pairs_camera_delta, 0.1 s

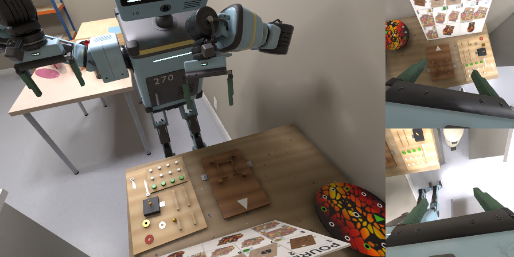R -392 -124 588, 8 72 69, -93 30 -21, 110. L 48 -73 575, 12 96 23, -97 7 21, 110. Base. Camera 685, -8 -72 -69

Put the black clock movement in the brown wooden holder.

L: position x=+15 y=+12 z=-13 rotation rx=-10.1 ry=+14.4 rz=+2.1
